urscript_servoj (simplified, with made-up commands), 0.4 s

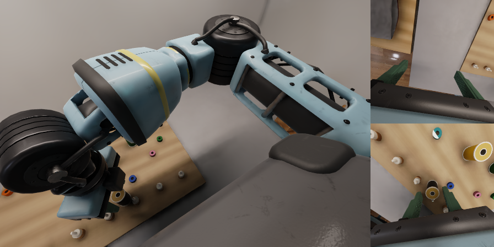R joints 131 4 -93 110 -83 85 -138, 356 59 71, 0 0 -100, 89 -45 0, 48. L joints 63 110 -19 115 -69 94 -163, 352 507 181, 0 0 -100, 0 -100 0, 110. Torso joints 323. Base. Head -30 50. Camera 207 -38 419, 56 -32 -77, -50 -87 0
right: servoj([2.2855, 0.0651, -1.6238, 1.9134, -1.4471, 1.4836, -2.4092])
right: rq_move(144)
left: servoj([1.0947, 1.9167, -0.3382, 1.9994, -1.2114, 1.6332, -2.8481])
left: rq_move(0)
set_torso([0.323])
set_base([0.000, 0.000, 0.0000])
set_head([-0.5230, 0.8742])

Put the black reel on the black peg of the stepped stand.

right: servoj([2.2505, 0.0623, -1.6603, 1.9175, -1.4938, 1.4569, -2.4027])
set_head([-0.5220, 0.8740])
